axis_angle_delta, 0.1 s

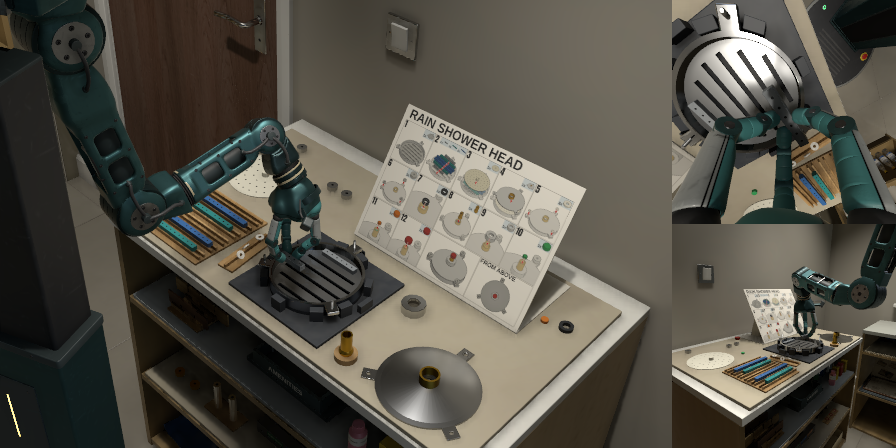R 348 -231 107, -13 5 -99, -14 99 6, 14, tips 0 -14 152, 17 10 153, -11 6 152. Base. Camera -820 -784 1171, 74 29 -61, 39 -92 3

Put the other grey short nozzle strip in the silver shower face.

position: -2.0 -2.4 -2.4; rotation: -0.21 0.98 0.00 1.1; gripper: 0.0; thumb: 0.0 0.2 -0.1; index: -0.6 -0.4 -0.3; middle: 0.3 -0.2 -0.2
base: 0.0 0.0 0.0
